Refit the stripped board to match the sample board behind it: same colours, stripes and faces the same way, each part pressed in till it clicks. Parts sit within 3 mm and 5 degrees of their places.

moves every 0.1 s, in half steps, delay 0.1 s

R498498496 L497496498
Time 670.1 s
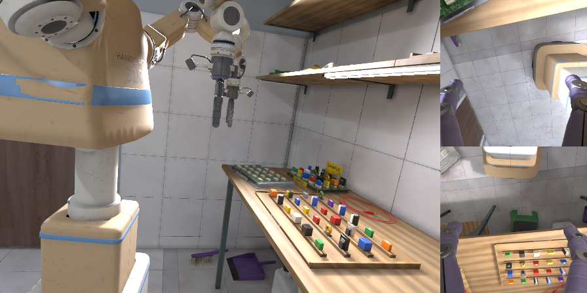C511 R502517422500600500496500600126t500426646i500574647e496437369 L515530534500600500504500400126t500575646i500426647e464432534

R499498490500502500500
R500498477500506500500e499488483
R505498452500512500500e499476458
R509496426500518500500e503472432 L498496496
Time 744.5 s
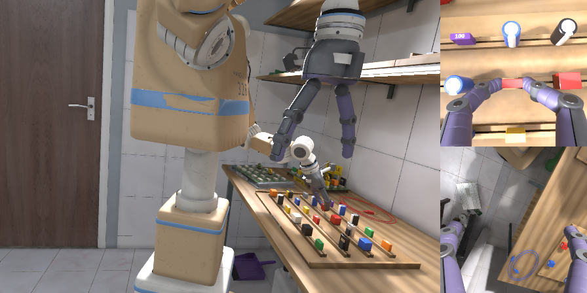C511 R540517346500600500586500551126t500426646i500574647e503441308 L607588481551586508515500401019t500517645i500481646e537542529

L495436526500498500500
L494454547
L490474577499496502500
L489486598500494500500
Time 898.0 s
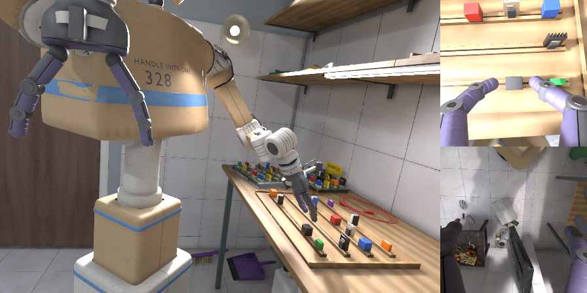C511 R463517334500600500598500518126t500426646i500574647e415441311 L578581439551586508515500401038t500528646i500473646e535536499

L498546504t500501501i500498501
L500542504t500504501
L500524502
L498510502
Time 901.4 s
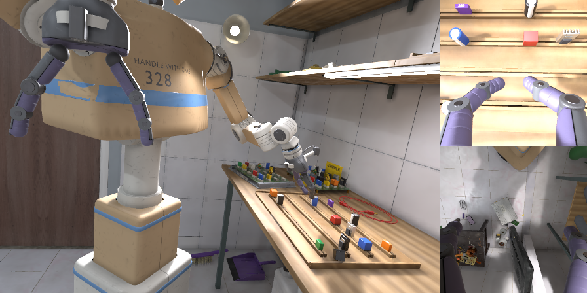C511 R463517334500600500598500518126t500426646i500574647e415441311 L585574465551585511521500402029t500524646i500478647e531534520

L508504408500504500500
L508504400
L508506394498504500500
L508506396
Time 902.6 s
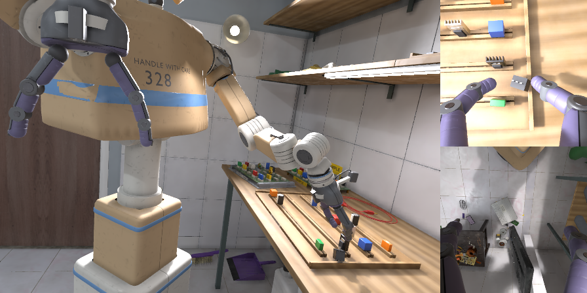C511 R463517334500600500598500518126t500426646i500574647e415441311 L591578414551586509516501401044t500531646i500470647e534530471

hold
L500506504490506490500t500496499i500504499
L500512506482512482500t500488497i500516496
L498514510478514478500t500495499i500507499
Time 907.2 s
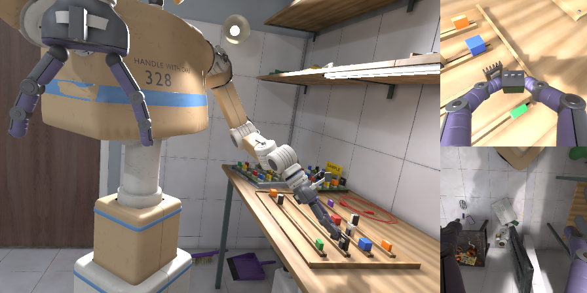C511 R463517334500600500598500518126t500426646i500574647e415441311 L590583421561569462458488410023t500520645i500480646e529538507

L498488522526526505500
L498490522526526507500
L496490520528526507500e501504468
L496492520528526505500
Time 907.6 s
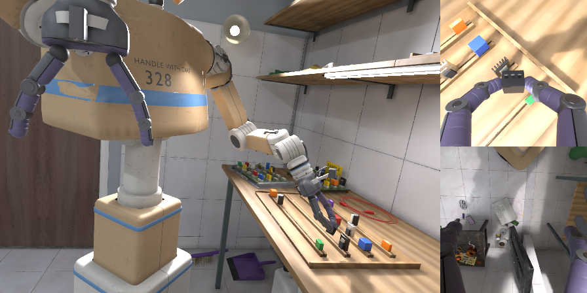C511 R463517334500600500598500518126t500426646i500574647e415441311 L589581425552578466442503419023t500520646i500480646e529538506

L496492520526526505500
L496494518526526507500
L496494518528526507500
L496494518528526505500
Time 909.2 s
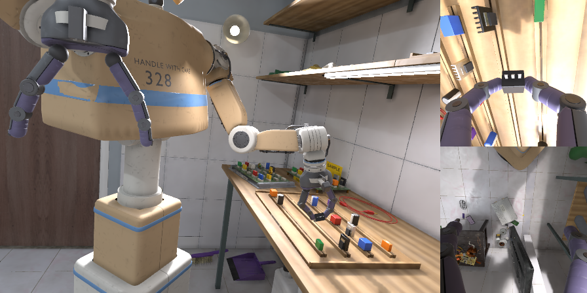C511 R463517334500600500598500518126t500426646i500574647e415441311 L586582442527596509404528497023t500520646i500480646e528536474

L494508520528524505500e514494508
L494508520526526503500e514494510
L496508520526526503500e514494508
L496510520526526505500
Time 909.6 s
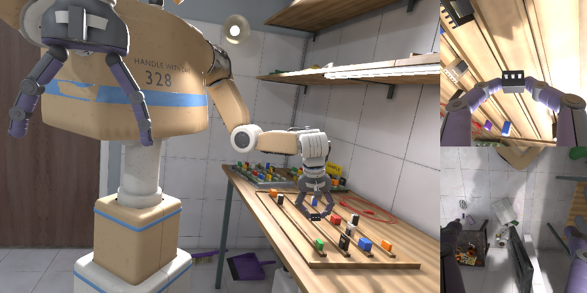C511 R463517334500600500598500518126t500426646i500574647e415441311 L586584446527593524405522520023t500520646i500480646e530536476

L496510520524524506500
L494512520526526505500
L494512520526526505500
L494512520526526505500
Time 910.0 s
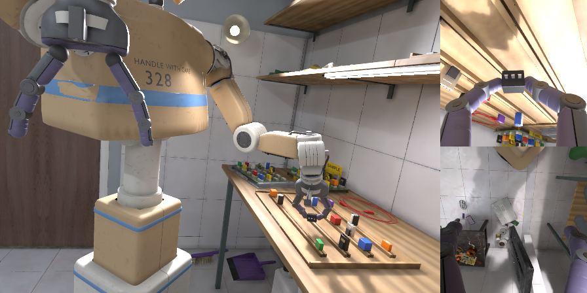C511 R463517334500600500598500518126t500426646i500574647e415441311 L585587450529589536410513542023t500520646i500480646e532534477

L494512520526524505500
L494512520524524506500e510494506
L496504512514514504500
L498500506
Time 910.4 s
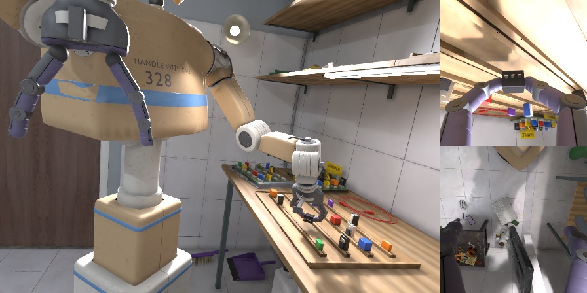C511 R463517334500600500598500518126t500426646i500574647e415441311 L584590454533582546418500558023t500520646i500480646e534533477

hold
L498496504500500500500
hold
L498498502
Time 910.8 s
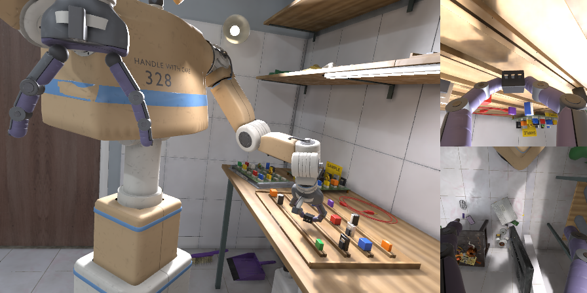C511 R463517334500600500598500518126t500426646i500574647e415441311 L584590454533582547419500558023t500520646i500480646e534533478

hold
hold
L500508502
L500518502
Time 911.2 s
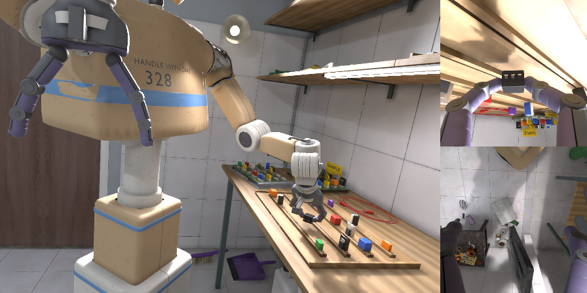C511 R463517334500600500598500518126t500426646i500574647e415441311 L584590454533582547419500558023t500520646i500480646e534533478

L500520502
L500514502
L500508504
Lt500492498i500511497
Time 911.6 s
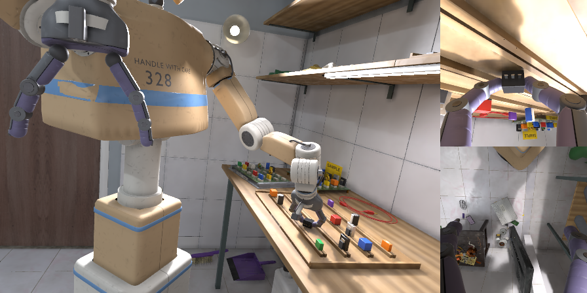C511 R463517334500600500598500518126t500426646i500574647e415441311 L585594454533582547419500558023t500520646i500480646e537531478

L498500502t500497499i500504499
Lt500501500i500499500
L498498502t500503500i500497500
Lt500504500i500497500
hold
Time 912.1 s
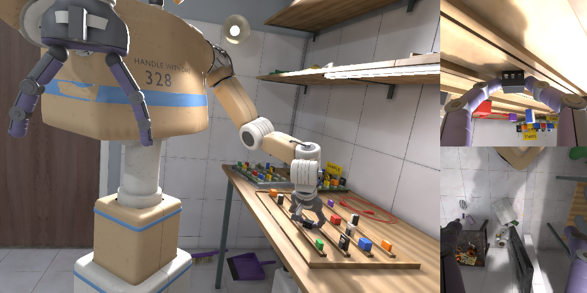C511 R463517334500600500598500518126t500426646i500574647e415441311 L585595454533582547419500558027t500521646i500478646e537531478

hold
Lt500502500i500499500
L498496504498500500500t500504500i500497500
L498492504488500508500t500505500
L500488506476500516500t500505500
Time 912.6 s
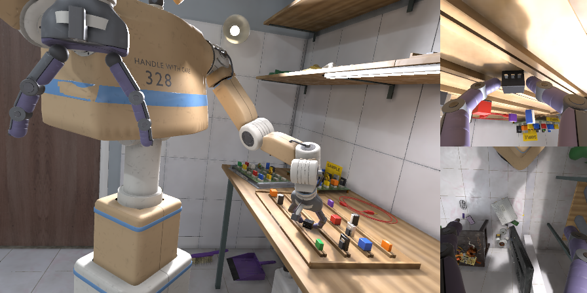C511 R463517334500600500598500518126t500426646i500574647e415441311 L585595454533583546419500558033t500524645i500475646e537531478

L502486508470500521500t500505500
L502488508472500521500t500503501
L502488508472500521500t500500501e482512502
L504488508472500519500t500498500e482512498
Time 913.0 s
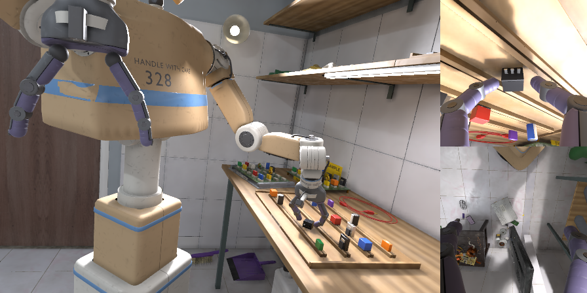C511 R463517334500600500598500518126t500426646i500574647e415441311 L585593454519594528419500558040t500530646i500474646e534534481

L504490510470500519500e486508492
L502490508470500521500e494500486
L502492508472500521500e502492484
L502492508472500521500e510490486
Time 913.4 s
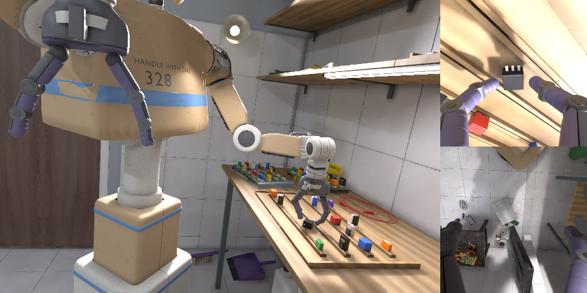C511 R463517334500600500598500518126t500426646i500574647e415441311 L586591455505600506419500558038t500528646i500474646e530536479

L502494508472500521500e514488488
L502496508472500521500
L502498508472500521500
L502498508472500519500
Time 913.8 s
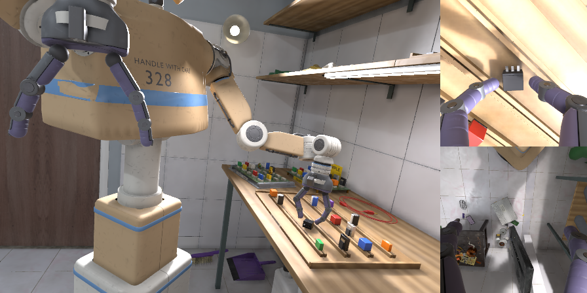C511 R463517334500600500598500518126t500426646i500574647e415441311 L586591456489598486419499559038t500528646i500474646e533533476

L502498508470500521500
L502498508470500521500
L502498508470500521500
L502500508470500521500
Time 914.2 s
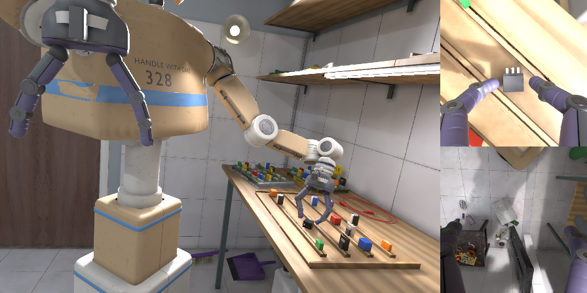C511 R463517334500600500598500518126t500426646i500574647e415441311 L586591456475590465419500559038t500528646i500474646e540529480

L502500506472498519500
L502500506474498519500
L500500506482500512500
hold
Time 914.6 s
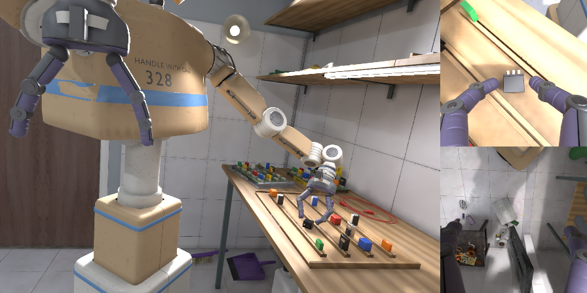C511 R463517334500600500598500518126t500426646i500574647e415441311 L587592457462577449419499559038t500528646i500474646e549522492

hold
hold
hold
hold
L494496500
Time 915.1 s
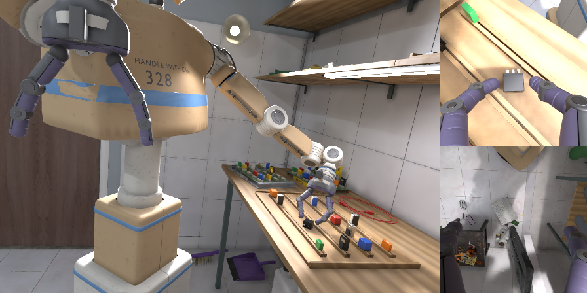C511 R463517334500600500598500518126t500426646i500574647e415441311 L587592457462577448419500559038t500528646i500474646e550521494

L494494498
hold
hold
L496496502
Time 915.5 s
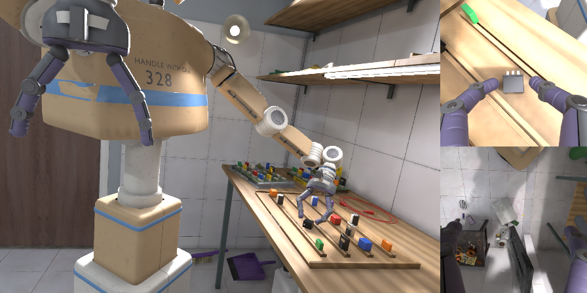C511 R463517334500600500598500518126t500426646i500574647e415441311 L587591456462577448419500559038t500528646i500474646e550521493

hold
L496500500t500498500i500503500
L498510500t500493499i500510498
L500514502t500497499i500505499
L498508504t500500501i500498500
L498502502t500503501i500495501
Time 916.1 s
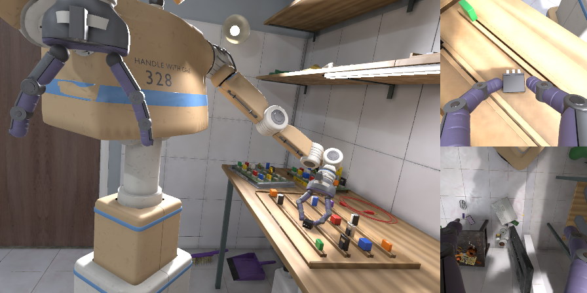C511 R463517334500600500598500518126t500426646i500574647e415441311 L587594456462576448419500559027t500523645i500480645e551520494

hold
hold
hold
L496496502t500495500i500504501
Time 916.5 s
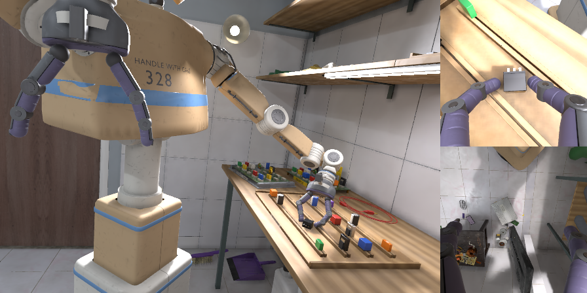C511 R463517334500600500598500518126t500426646i500574647e415441311 L587595457462577448419500559034t500526646i500476646e551520494

hold
Lt500495500
Lt500495500i500506500
Lt500497499i500506498
Lt500491497i500514495
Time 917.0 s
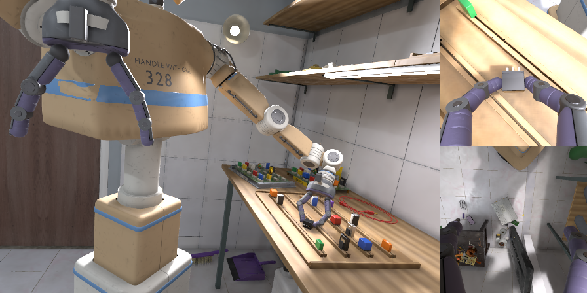C511 R463517334500600500598500518126t500426646i500574647e415441311 L587595457462577448419500559025t500521646i500479647e551520494

Lt500486494i500522491
Lt500485494i500522491
L496492500t500484494i500523491
L496484500
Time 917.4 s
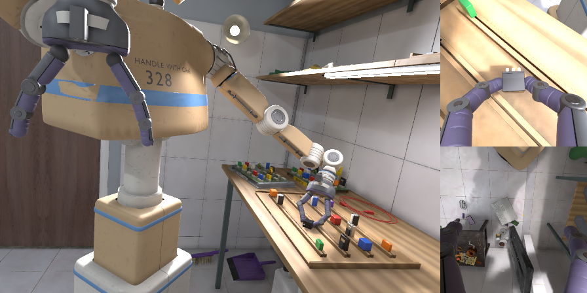C511 R463517334500600500598500518126t500426646i500574647e415441311 L587594457462577448419500559022t500520646i500481646e551520494

L496476500
L496468500
L496470500504502494500e500500496
L498476498510508482500e496504488
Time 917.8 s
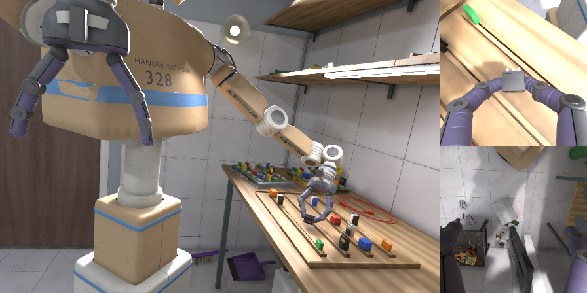C511 R463517334500600500598500518126t500426646i500574647e415441311 L587590457463577448419500559022t500520646i500481646e550521493

L498482496513512474500
L498486494515514474500
L498486494517514474500e477516444
L498486496517514474500e469518435
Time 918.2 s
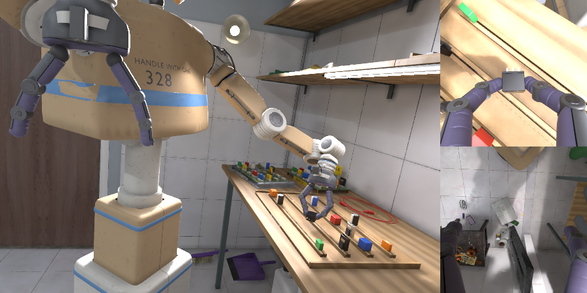C511 R463517334500600500598500518126t500426646i500574647e415441311 L588587456474588460425508566022t500520646i500481646e548523488

L496488496517512472500e463520435
L496488496517512472500e459520445
L498488496517514472500e455522457
L498490496517514474500e457526475
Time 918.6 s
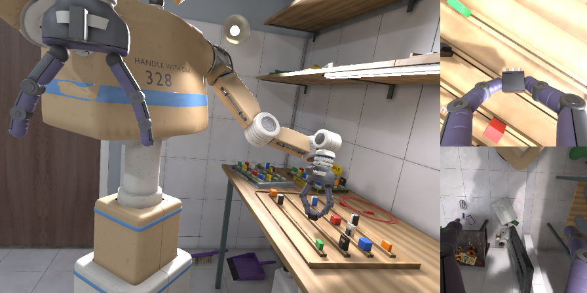C511 R463517334500600500598500518126t500426646i500574647e415441311 L589586455491596474433514573022t500520646i500481646e540527474

L498492496517514474500e460528491
L500494496519514472500e462530505
L500494496517512470500
L500496496517512470500
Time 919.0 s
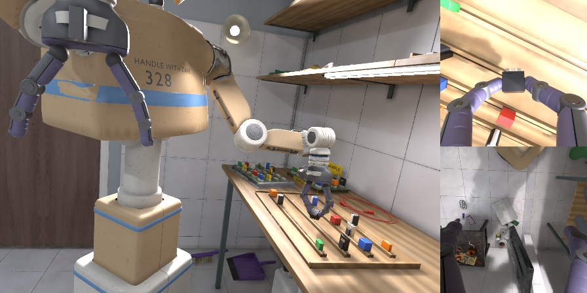C511 R463517334500600500598500518126t500426646i500574647e415441311 L589585454509599487444516581022t500520646i500481646e531533471

L500496498517514472500e477532554
L500498498517514472500
L502498498515514472500e498520580
L500500498515514472500
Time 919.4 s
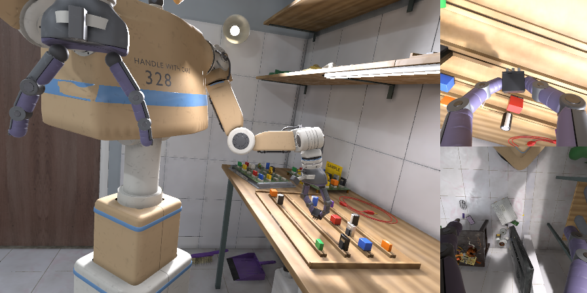C511 R463517334500600500598500518126t500426646i500574647e415441311 L590584453530596499456515588022t500520646i500481646e525539480

L500502496515514472500
L500502496515514472500
L502504498515514472500
L502504498515512474500
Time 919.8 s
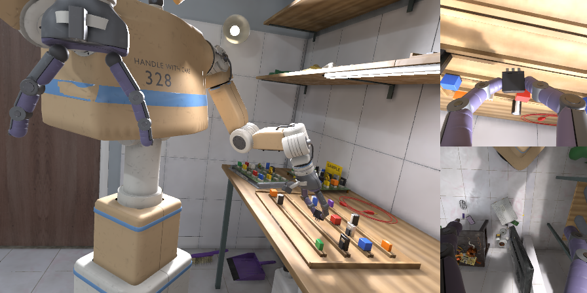C511 R463517334500600500598500518126t500426646i500574647e415441311 L591585452549587506468512594022t500520646i500481646e530539498

L502506498515512474500
L500506498515514474500
L500506500517514472500
L500508500517514472500
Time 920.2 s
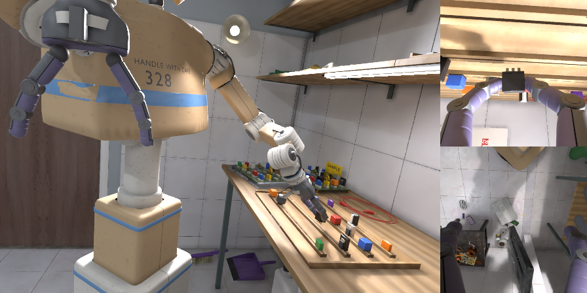C511 R463517334500600500598500518126t500426646i500574647e415441311 L592586451566574511478505597022t500520646i500481646e542529506

L502506502514510480500
L500500504506506490500
L498498502502502498500
hold
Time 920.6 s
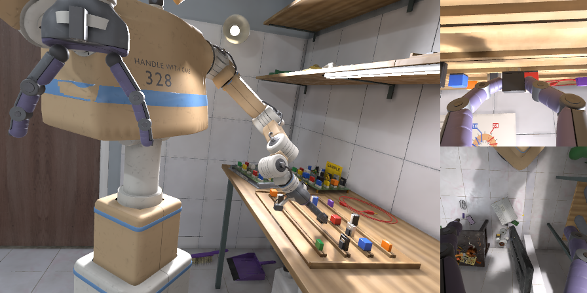C511 R463517334500600500598500518126t500426646i500574647e415441311 L592587451576564512484500599022t500520646i500481646e549522503

hold
L498508502
L498518502
L500516502
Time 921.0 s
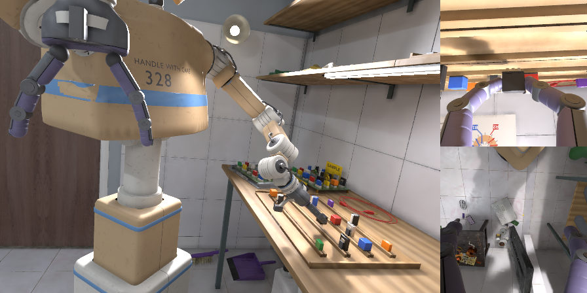C511 R463517334500600500598500518126t500426646i500574647e415441311 L592589451576564512484500599022t500520646i500481646e549522502

L498512502
L498508502
L498508502
hold
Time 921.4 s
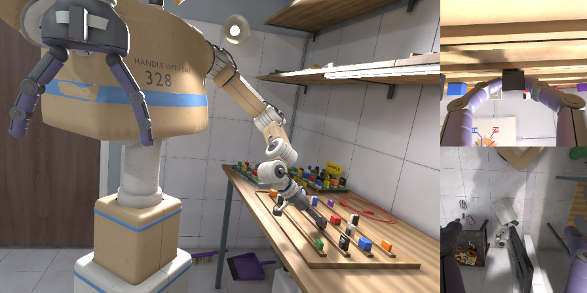C511 R463517334500600500598500518126t500426646i500574647e415441311 L592592451576564512484500599022t500520646i500481646e550521500

hold
hold
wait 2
L498498502
hold
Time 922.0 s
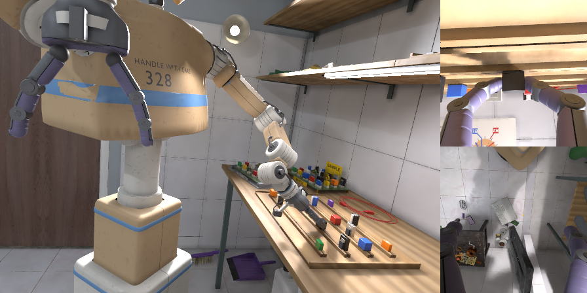C511 R463517334500600500598500518126t500426646i500574647e415441311 L592592451576564512484500599022t500520646i500481646e550521500

L500498502
hold
hold
L498500502
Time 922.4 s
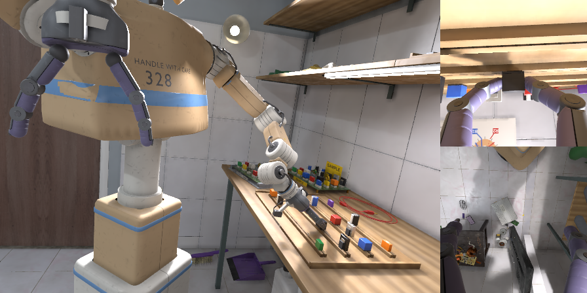C511 R463517334500600500598500518126t500426646i500574647e415441311 L593592451576564512484500599022t500520646i500481646e550521500

L498502502t500489496i500517494
Lt500496499i500506498
Lt500501500i500499500
Lt500503500i500497500
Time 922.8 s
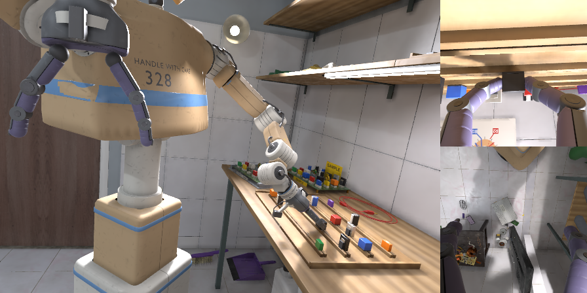C511 R463517334500600500598500518126t500426646i500574647e415441311 L593593451576564512484500599023t500520646i500480647e551520500

Lt500505500i500495500
Lt500507500i500493500
Lt500505500i500495500
hold
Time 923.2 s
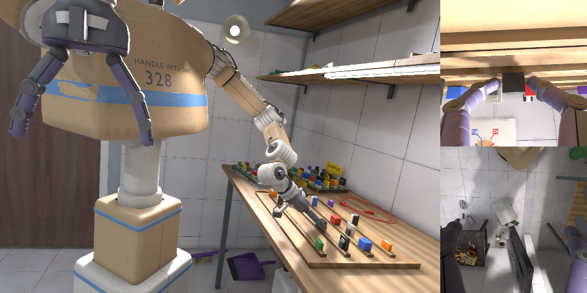C511 R463517334500600500598500518126t500426646i500574647e415441311 L593593451576564512484500599035t500526646i500475647e550521500

L498496502
L498486502498500502500
L498476500498500506500
L500468500498500516500
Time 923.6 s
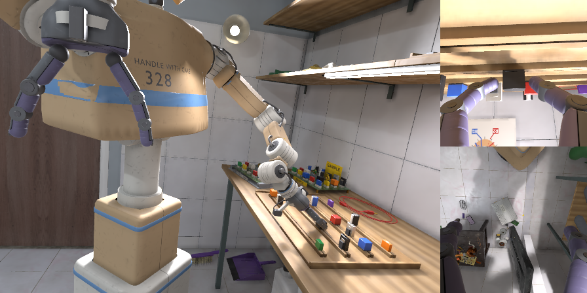C511 R463517334500600500598500518126t500426646i500574647e415441311 L592591451575565512484500599038t500528646i500473647e550521501

L502460500497500526500
L506458502495500530500
L508458504495500528500
L510462504496500524500
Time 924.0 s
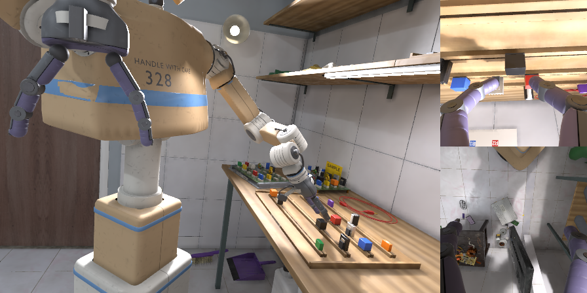C511 R463517334500600500598500518126t500426646i500574647e415441311 L593584451561578509485500599038t500528646i500473647e542529505

L506472506496498520500
L502484506482472510500
L498494504462436499500
L498496502450414493500
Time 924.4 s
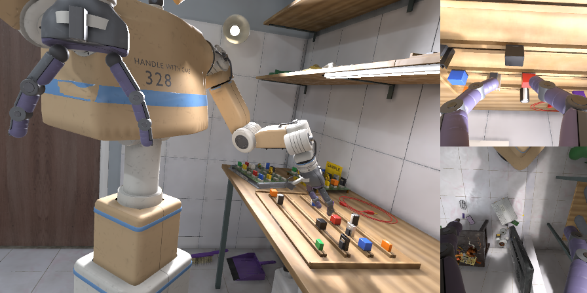C511 R463517334500600500598500518126t500426646i500574647e415441311 L594580452551586508472508596038t500528646i500473647e532538496

L498496502446408491500
L500496502446410489500
L500496502446408489500
L498496502446408489500
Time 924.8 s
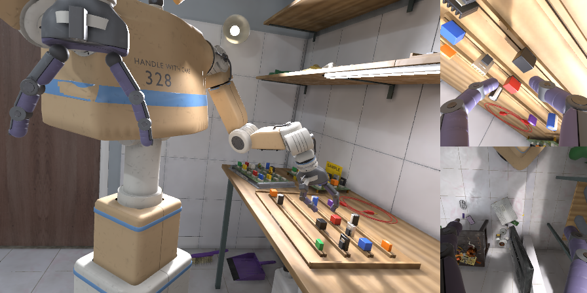C511 R463517334500600500598500518126t500426646i500574647e415441311 L594580452550586508422541548038t500528646i500473647e529539499

L498498502446410491500
L498498502446410491500
L498496502446410489500
L498498502446408489500
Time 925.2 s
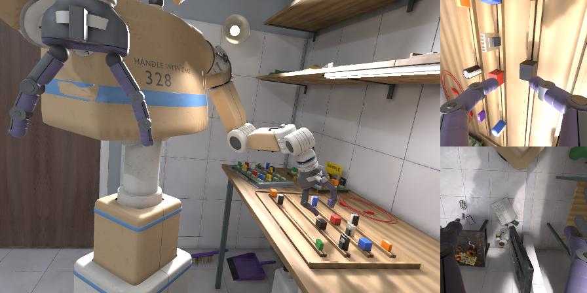C511 R463517334500600500598500518126t500426646i500574647e415441311 L594580452550586508418550472038t500528646i500473647e528540502

L500498502444408491500
L500498502446410491500
L498498502446408491500
L498498502446406489500
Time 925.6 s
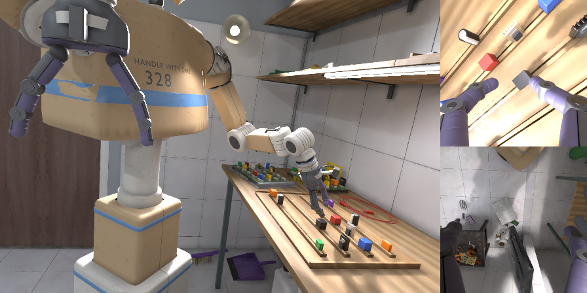C511 R463517334500600500598500518126t500426646i500574647e415441311 L594580452550586508462530413038t500528646i500473647e528539504

L498498502448410491500
L500496502462436493500
L500496502482470496500
hold
